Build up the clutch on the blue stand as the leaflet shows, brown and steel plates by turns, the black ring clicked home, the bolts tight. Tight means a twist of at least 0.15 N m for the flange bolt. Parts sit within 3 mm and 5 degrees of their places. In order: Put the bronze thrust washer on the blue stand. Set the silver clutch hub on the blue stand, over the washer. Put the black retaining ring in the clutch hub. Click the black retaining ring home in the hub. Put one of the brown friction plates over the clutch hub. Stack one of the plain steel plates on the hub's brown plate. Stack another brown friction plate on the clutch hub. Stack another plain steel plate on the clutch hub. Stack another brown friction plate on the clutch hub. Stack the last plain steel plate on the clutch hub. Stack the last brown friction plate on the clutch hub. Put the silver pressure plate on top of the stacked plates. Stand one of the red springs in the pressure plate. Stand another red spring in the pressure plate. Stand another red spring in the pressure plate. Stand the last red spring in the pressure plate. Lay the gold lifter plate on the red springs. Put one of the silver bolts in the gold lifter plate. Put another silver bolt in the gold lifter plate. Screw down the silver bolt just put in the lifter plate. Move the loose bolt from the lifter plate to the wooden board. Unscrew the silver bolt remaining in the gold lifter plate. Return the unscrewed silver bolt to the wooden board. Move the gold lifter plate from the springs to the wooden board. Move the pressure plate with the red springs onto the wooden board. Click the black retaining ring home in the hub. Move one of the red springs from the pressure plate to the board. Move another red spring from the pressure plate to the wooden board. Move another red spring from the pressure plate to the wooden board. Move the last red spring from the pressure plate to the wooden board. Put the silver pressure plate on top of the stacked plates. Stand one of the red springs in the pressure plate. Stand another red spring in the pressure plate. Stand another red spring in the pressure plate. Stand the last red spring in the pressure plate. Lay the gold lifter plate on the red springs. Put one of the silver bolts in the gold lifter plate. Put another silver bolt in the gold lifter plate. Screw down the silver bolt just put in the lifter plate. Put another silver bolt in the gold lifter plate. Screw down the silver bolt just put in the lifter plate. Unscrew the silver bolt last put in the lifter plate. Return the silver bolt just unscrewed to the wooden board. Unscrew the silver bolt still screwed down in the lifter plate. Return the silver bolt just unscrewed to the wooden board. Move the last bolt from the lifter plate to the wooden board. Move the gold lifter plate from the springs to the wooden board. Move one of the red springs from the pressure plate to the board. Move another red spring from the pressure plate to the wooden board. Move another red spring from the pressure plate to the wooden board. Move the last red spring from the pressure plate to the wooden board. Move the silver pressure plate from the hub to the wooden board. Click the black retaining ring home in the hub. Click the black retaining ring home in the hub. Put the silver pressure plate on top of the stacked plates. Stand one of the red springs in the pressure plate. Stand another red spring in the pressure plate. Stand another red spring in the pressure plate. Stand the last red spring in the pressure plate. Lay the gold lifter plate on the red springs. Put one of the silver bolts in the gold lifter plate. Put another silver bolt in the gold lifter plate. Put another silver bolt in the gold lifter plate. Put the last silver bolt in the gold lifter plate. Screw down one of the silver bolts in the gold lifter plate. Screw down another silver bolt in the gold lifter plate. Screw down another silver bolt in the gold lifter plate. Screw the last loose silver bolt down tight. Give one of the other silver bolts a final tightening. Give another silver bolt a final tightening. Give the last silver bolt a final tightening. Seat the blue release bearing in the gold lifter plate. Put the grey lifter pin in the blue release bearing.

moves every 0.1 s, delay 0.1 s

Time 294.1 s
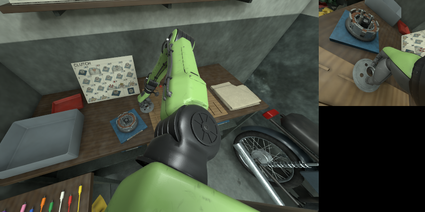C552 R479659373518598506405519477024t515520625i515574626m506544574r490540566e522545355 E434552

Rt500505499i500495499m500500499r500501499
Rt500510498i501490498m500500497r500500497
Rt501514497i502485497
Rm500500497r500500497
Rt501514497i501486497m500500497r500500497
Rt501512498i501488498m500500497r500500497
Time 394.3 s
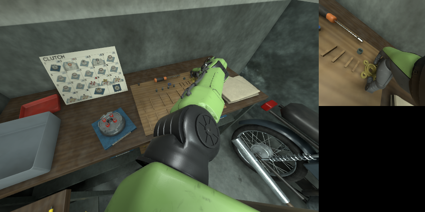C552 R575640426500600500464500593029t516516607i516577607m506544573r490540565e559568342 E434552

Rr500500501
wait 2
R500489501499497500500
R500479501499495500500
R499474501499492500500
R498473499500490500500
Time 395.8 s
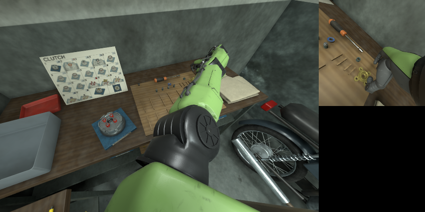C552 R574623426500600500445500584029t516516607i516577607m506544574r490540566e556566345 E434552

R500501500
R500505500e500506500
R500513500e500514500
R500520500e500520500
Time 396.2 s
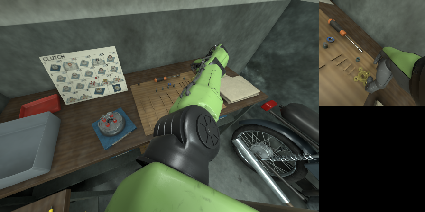C552 R574623426500600500445500584029t516516607i516577607m506544574r490540566e556566345 E434552

R500525500e501522500
R500525500e501522499
R500522500e500521500
R500515500e499520501
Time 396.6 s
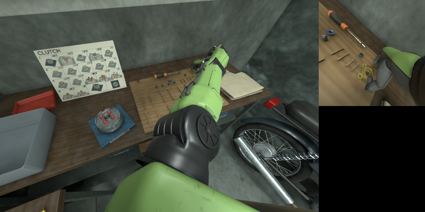C552 R574624426500600500445500584029t516516607i516577607m506544574r490540566e556566344 E434552

hold
hold
R499499499
hold
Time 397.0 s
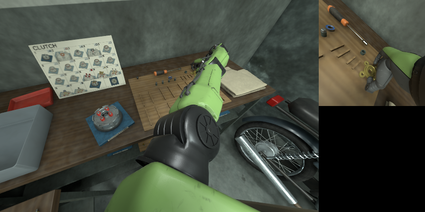C552 R574623426500600500445500584029t516516607i516577607m506544574r490540566e556565345 E434552

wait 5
R500500500
hold
hold
R500502500
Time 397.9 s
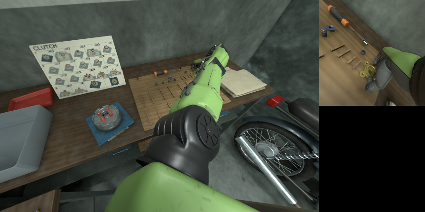C552 R574623426500600500445500584029t516516607i516577607m506544574r490540566e556565345 E434552

R500506500e500506500
R500509500e500510500
R500507500e500509500
hold
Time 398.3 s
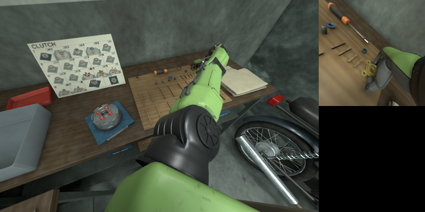C552 R574623426500600500445500584029t516516607i516577607m506544574r490540566e556565345 E434552

hold
hold
hold
Rt500503499i500496500
Rt501505499i501495500
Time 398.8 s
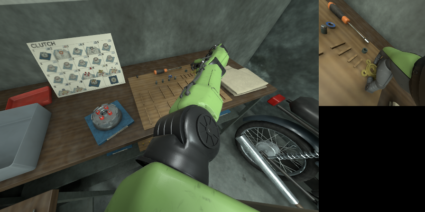C552 R574623426500600500445500584029t516516607i516577607m506544574r490540566e556565345 E434552

hold
Rt501504500i501495500
Rt499500500i500499499
Rt499502500i500496499m500500498r500500498
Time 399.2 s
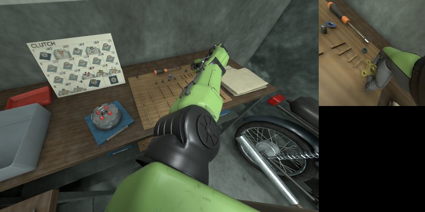C552 R574623426500600500445500584024t517519606i517573608m506544574r490540566e556565345 E434552

Rm500500497r500500497
Rt500503500i500498500m500500497
Ri500497499m500500497r500500497
Rt501503499m500500497r500500497
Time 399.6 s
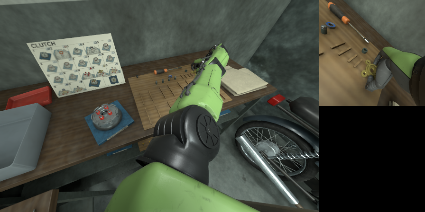C552 R574623426500600500445500584024t516520607i517573607m506544571r490540564e556565345 E434552

Rt501504499i501496499m500500497
R500500500m500500497r500500497
R500496500m500500497e500496500
R500491500m500500497r500501497e500490500
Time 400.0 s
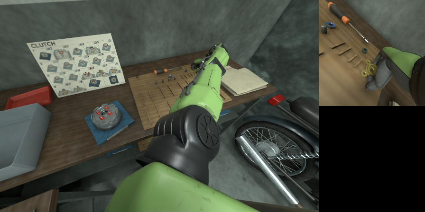C552 R574623426500600500445500584023t516520607i517573607m506544568r490540560e556565345 E434552

R500489500t500505499i500494499m500500497e500488500
R499492499e500492500
Rt500505498m500501498r500501498
hold
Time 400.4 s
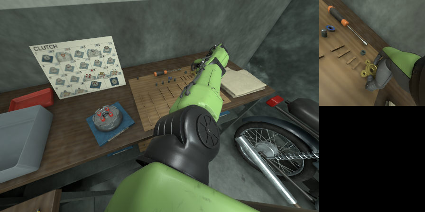C552 R574623426500600500445500584023t516520607i516572608m506544564r490541557e556565345 E434552

hold
hold
hold
R500496500
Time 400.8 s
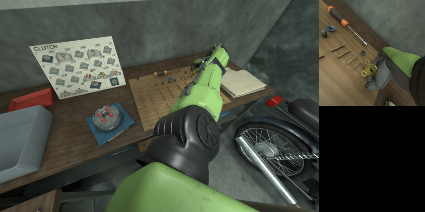C552 R574623426500600500445500584024t516520607i516573608m506545563r490542556e556565345 E434552

R500490500e500491500
R500484499e500483500
R500484499e501483500
R500491499e500491500
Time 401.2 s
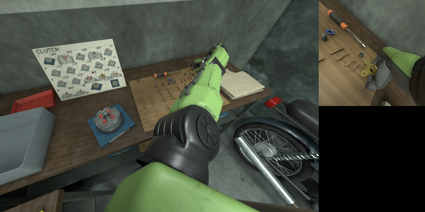C552 R574623426500600500445500584024t516520607i516573608m506545563r490542556e556566345 E434552

hold
hold
hold
hold
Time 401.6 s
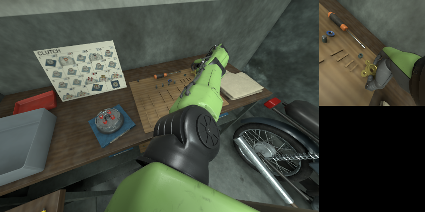C552 R574623426500600500445500584024t516520607i516573608m506545563r490542556e556565345 E434552

B498500502
B487500514
B472499532
R500499499 B459498547
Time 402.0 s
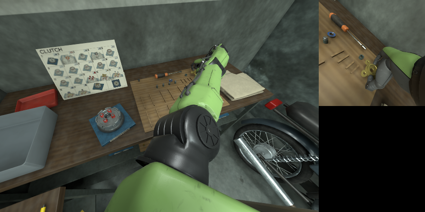C552 R574623426500600500445500584024t516520607i516573608m506545563r490542556e557565344 E434552

B455498550
B461499543
B475499528
R498500501
